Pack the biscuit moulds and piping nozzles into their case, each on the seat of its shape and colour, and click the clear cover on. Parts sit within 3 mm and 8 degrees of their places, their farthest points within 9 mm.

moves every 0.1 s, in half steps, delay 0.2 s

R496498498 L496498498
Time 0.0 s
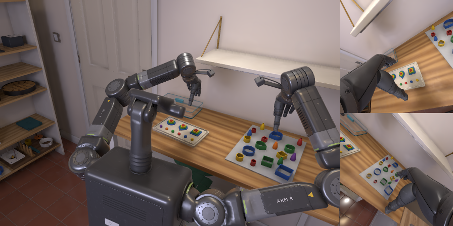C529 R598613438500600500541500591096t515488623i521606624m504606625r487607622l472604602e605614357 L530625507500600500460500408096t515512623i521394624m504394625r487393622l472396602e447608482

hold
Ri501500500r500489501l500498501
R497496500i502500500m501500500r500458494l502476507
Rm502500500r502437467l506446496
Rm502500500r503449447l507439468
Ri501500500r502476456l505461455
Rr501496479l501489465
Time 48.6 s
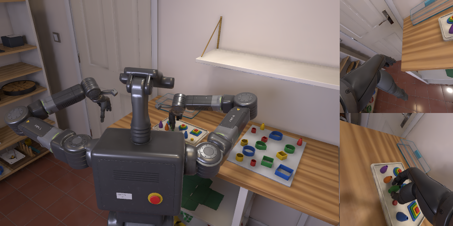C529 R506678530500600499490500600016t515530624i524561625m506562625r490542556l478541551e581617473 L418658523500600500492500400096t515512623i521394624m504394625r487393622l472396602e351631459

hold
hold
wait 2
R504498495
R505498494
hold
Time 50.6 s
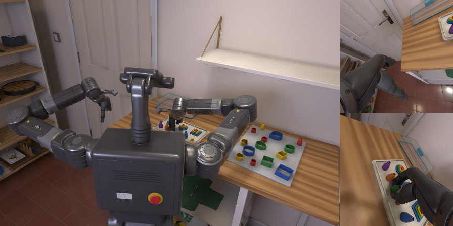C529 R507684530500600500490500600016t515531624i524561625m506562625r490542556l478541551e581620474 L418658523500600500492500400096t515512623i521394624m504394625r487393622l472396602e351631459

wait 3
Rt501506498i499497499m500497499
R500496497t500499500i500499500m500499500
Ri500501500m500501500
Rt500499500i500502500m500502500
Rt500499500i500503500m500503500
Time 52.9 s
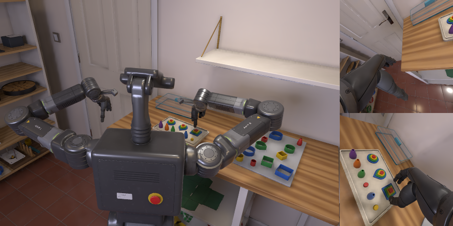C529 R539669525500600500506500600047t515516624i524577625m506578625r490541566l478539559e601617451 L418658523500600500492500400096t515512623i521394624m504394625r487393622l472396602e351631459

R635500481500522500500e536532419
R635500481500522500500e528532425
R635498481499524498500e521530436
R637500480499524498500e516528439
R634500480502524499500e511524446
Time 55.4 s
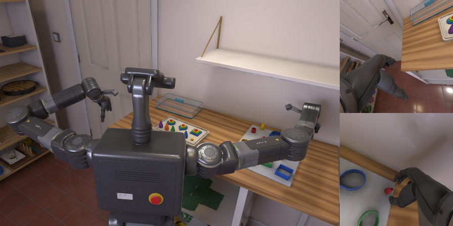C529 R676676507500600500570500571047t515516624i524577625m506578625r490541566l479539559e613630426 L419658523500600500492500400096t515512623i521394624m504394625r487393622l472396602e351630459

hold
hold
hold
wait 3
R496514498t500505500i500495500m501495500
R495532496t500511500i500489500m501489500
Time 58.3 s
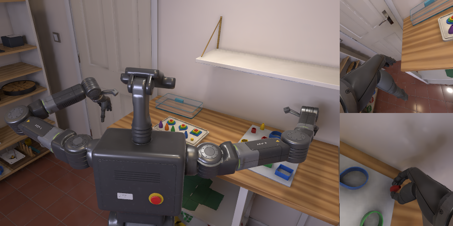C529 R675678507500600500570500571016t515530624i524561625m507562625r490541557l479540552e613632425 L419658523500600500492500400096t515512623i521394624m504394625r487393622l472396602e351630459

R435470505
R411486509r499501499
R387496511
R370498512
R359498513
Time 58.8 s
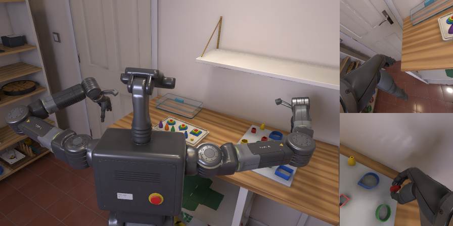C529 R660669508501600500570500571016t515530624i524561625m507562625r490542556l478541551e614631419 L419658523500600500492500400096t515512623i521394624m504394625r487393622l472396602e351630459

R357498515e498496497
R360500515e497490510
R358500516e496486521
R360502515e492482532
R360498515
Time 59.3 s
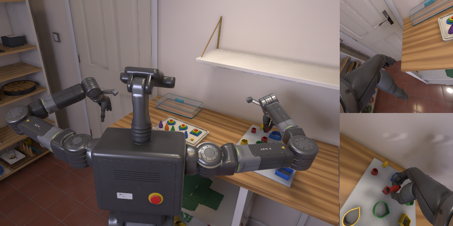C529 R625669512501600500570499571016t515530624i524561625m507562625r489542556l478541551e615632415 L419658523500600500492500400096t515512623i521394624m504394625r487393622l472396602e351630458

R361498514
R361498514
R361500514e476460574
R361498514
R361498514
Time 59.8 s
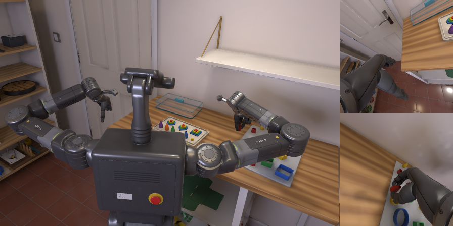C529 R593669515501600500570499571016t515530624i524561625m507562625r489542556l478541551e612627427 L418658523500600500492500400096t515512623i521394624m504394625r487393622l472396602e351630459

R361500514
R361500514e438462599
R361498514e425460599
R363498513
R363500513
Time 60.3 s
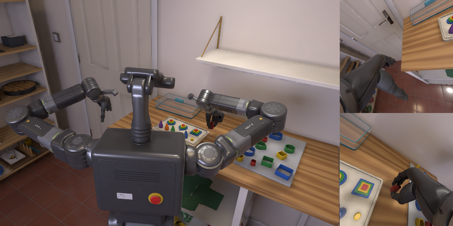C529 R554670520501600500570500571016t515530624i524561625m507562625r489542556l478541551e601617451 L418658523500600500492500400096t515512623i521394624m504394625r487393622l472396602e351630459

R372500511
R386500510e410486567
R411510506e427492549
R438526505e447504536
R466540501
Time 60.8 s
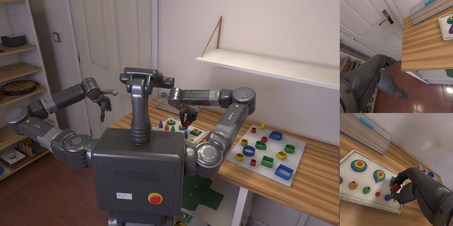C529 R522670523501600500570500571016t515530624i524561625m507562625r489542556l478541551e578611473 L418658523500600500492500400096t515512623i521394624m504394625r487393622l472396602e351630459

R487544500
R499534498
R502516499
hold
hold
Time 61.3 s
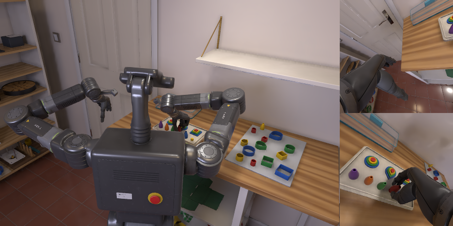C529 R515679524501600499570500571016t515530624i524561625m507562625r489542556l478541551e570615479 L418658523500600500492500400096t515512623i521394624m504394625r487393622l472396602e351630459

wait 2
R503498498
R505498496
R505498496
hold
R503498498
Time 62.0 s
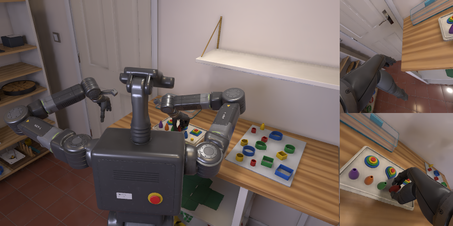C529 R515680524500600500570500571016t515530624i524561625m507562625r489542556l478541551e570615479 L418658523500600500492500400096t515512623i521394624m504394625r487393622l472396602e351630459

hold
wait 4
R502510499
R502520499
R502524499
R502516499
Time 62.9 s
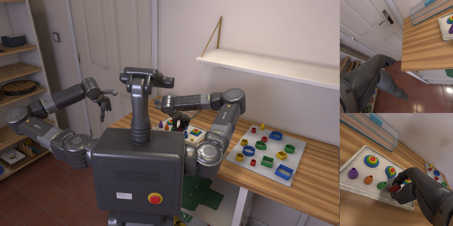C529 R515681523500600500570500571016t515530624i524561625m507562625r489542556l478541551e570615479 L418658523500600500492500400096t515512623i521394624m504394625r487393622l472396602e351630459

R500508497
hold
hold
hold
hold
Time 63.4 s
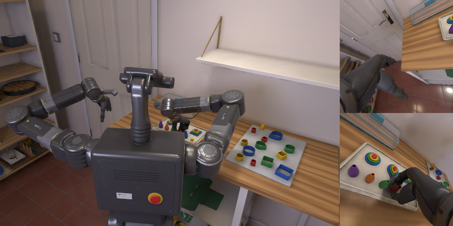C529 R515684523500600500570500571016t515530624i524561625m507562625r489542556l478541551e570618480 L418658523500600500492500400096t515512623i521394624m504394625r487393622l472396602e351630459

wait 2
R503498498t501506498i499497499m500497499
R503496498t501500500i500499500m500499500
Rt500499500i500501500m500501500
Rt500499500i500502500m500502500
Rt500499500i500503500m500503500
R502496499t500498500i500503500m500503500
R502486499t500492500i500510500m500509500r500500503l500500502
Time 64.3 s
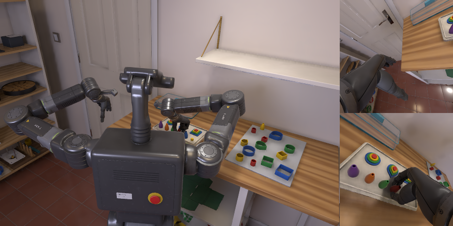C529 R515684523500600500570500571020t515528624i524562625m507563625r489542556l478541551e570617480 L418658523500600500492500400096t515512623i521394624m504394625r487393622l472396602e351630459

R502472499t500488500i500513500m500512500r500499503l500499503
R503452498501502502500i500511500r500498507l501498506e503474490
R506440498m500506500r500500504e505466486
R518440501500504500500r500499503l500500503
R535452503500504500500r500500502l500500502
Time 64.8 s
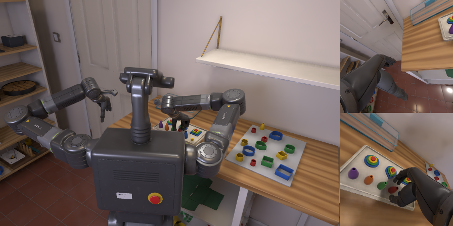C529 R515679524500600500571500571043t515518624i524576625m507576625r490541560l478540554e570615479 L418658523500600500492500400096t515512623i521394624m504394625r487393622l472396602e351630459

R562472508500506500500
R585488512500508500500r500500502
R611496515500512500500r500500502l501500501e564508455
R625500517500514500500e568508447
R634500520500516500500l501500501
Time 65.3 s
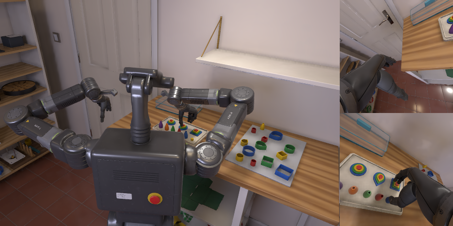C529 R527669525500600500574500568047t515515624i524577625m507578625r490541564l478539558e578611473 L418658523500600500492500400096t515512623i521394624m504394625r487393622l472396602e351630459

R634500520500518500500
R634502520502518499500
R634502520502518499500e541514455
R634500520502518499500
R633498518500518500500r500499501
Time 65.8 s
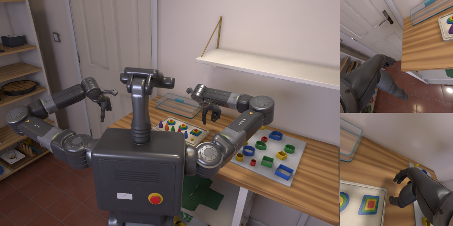C529 R556670530499600500582501558047t515515624i524577625m507578625r490541565l479539559e594616460 L418658523500600500492500400096t515512623i521394624m504394625r487393622l472396602e351630459

R633500518500520500500
R634500520502520499500e514508482
R632500520502518499500
R634498520502516499500
R632504520502516499500
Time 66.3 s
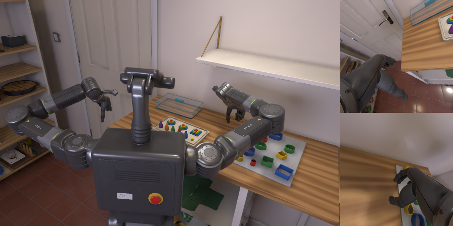C529 R594671536499600500591501542047t515515624i524577625m507578625r490540566l479539560e601619452 L418658523500600500492500400096t515512623i521394624m504394625r487393622l472396602e351630459

R627506520502514499500
R613514519500512497500e485514527
R595518515500510497500e482514529
R568518513502506499500e482512526
R546514507502504499500
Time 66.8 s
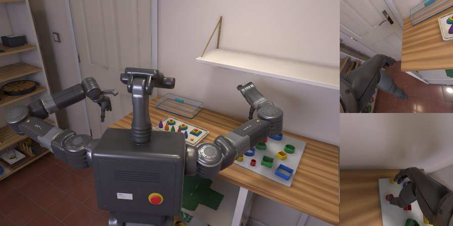C529 R627673542499600499596501530047t515515624i524577625m507578625r490540566l479539560e600623454 L419658523500600500492500400096t515512623i521394624m504394625r487393622l472396602e351630459

R521504504
hold
hold
R497498500
hold
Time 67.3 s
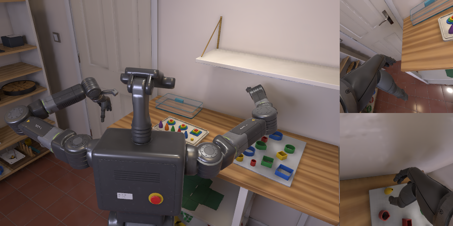C529 R639676543500600500596500526047t515515624i524577625m507578625r490540566l479539560e597625459 L419658523500600500492500400096t515512623i521394624m504394625r487393622l472396602e351631459

hold
hold
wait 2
R494496499
hold
hold
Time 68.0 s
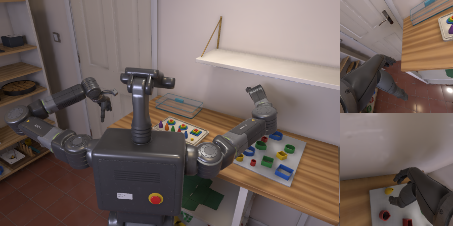C529 R638676544500600500596500526047t515515624i524577625m507578625r490540566l479539560e597625459 L418658523500600500492500400096t515512623i521394624m504394625r487393622l472396602e351631459

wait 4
R498514497t500505500i500495500m500495500
R498532497t500511500i500489500m500489500
R498542497t500512500i500488500m500489500
R499534498t500510500i500489500m500489500
R499524498t500508500i500495500m500496500
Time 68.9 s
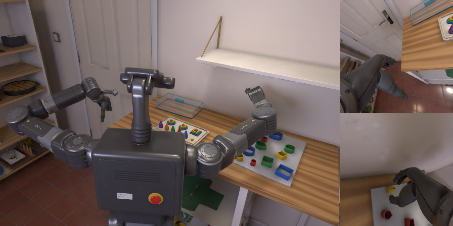C529 R638679544500600500596500526038t515520624i524573625m507573625r490540566l479539560e598627459 L418658523500600500492500400096t515512623i521394624m504394625r487393622l472396602e351631459

R500512497t500502500i500496500m500496500
Rt500498500i500499500m499500500
Rt500503499i499497499m499497499r500500499
R499500498t501510497i499495498m500496498r500500497l500500497
Rt501514496i499494498m500494498
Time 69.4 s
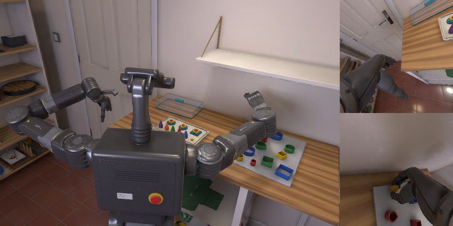C529 R638685544500600500596500526019t515529624i524563626m507564625r490540566l479539560e598629459 L418658523500600500492500400096t515512623i521394624m504394625r487393622l472396602e351631459

Rr500500497
Ri499494498m500494498r500500497l501501498
Rl501501498
Rr500500497l501501498
Rr500500497l500500498
hold
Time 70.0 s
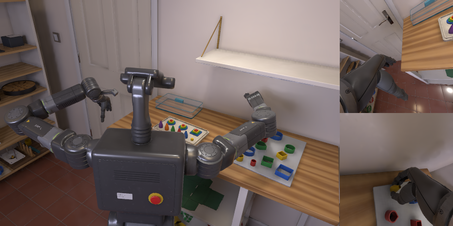C529 R638685544500600500596500526016t515530624i524561625m506562624r490540562l479540556e598629459 L418658523500600500492500400096t515512623i521394624m504394625r487393622l472396602e351631459

Rr500501497l500500498
R499486498
R499466498
R498442497r500501499l500501498
R494426495
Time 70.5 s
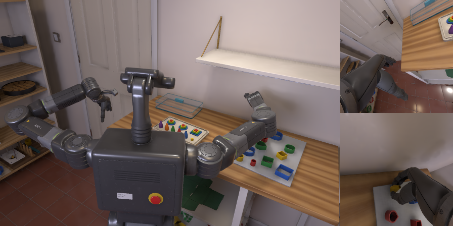C529 R638685544500600500596500526016t515530624i524561625m506562624r490540558l478540553e598629459 L418658523500600500492500400096t515512623i521394624m504394625r487393622l472396602e351631459

R478430492e503464490
R459448486r500501499
R432470477
R404488468
R382496462
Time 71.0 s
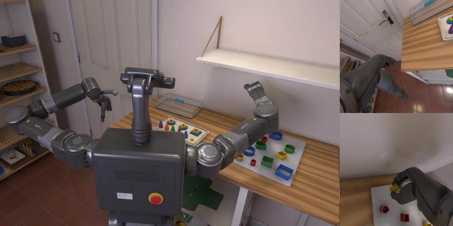C529 R635671543500600500596500527016t515530624i524561625m507562624r490541557l478541551e599622456 L419658523500600500492500400096t515512623i521394624m504394625r487393622l472396602e351630459

R367500459e510490480
R360500457e501484492
R357500456e494486505
R358498453e488488514
R359500455e480486526
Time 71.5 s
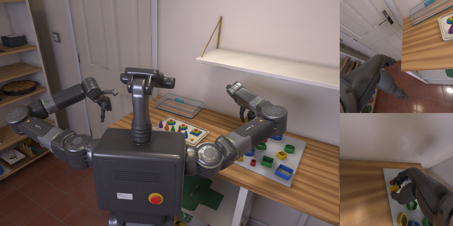C529 R608669534501600501596499526016t515530624i524561625m507562624r490542556l478541551e602619450 L419658523500600500492500400096t515512623i521394624m504394625r487393622l472396602e351630459

R359500455e471482535
R357500456e459472545
R356500455e447458549
R357498456e429440552
R367500459e420430547
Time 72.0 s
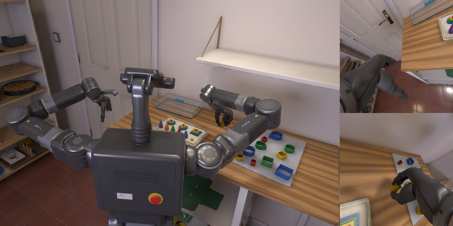C529 R569670522501600501596499526016t515530624i524561625m507562624r490542556l478541551e596615456 L418658523500600500492500400096t515512623i521394624m504394625r487393622l472396602e351631459

R379500462e420444544
R406512467
R432526477
R462540487
R482546493
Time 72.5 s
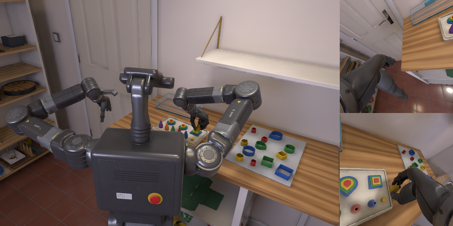C529 R537670512501600501596499526016t515530624i524561625m507562624r490542556l478541551e578602468 L418658523500600500492500400096t515512623i521394624m504394625r487393622l472396602e351630459

R496538495
hold
hold
hold
hold
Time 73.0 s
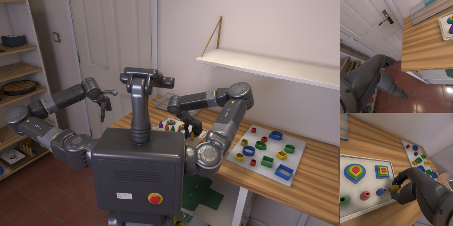C529 R532680511500600500596500526016t515530624i524561625m507562624r490542556l478541551e574606473 L418658523500600500492500400096t515512623i521394624m504394625r487393622l472396602e351630459

hold
R502500499
hold
R503500498
R504500499
hold
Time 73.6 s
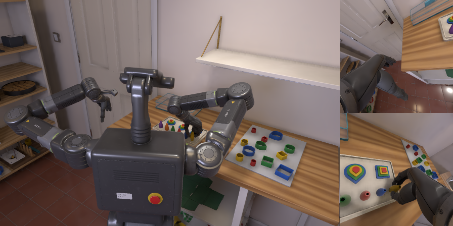C529 R532680511500600500596500526016t515530624i524561625m507562624r490542556l478541551e574606473 L418658523500600500492500400096t515512623i521394624m504394625r487393622l472396602e351630459

hold
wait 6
R502496496
Ri499495499m499493497r499501500
hold
hold
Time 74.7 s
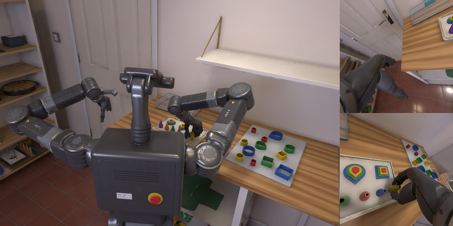C529 R532680511500600500596500526016t515530624i524561625m506562624r490542556l478541551e575606473 L418658523500600500492500400096t515512623i521394624m504394625r487393622l472396602e351630459

R500508497
R500518497
R500522497
R502516499
hold
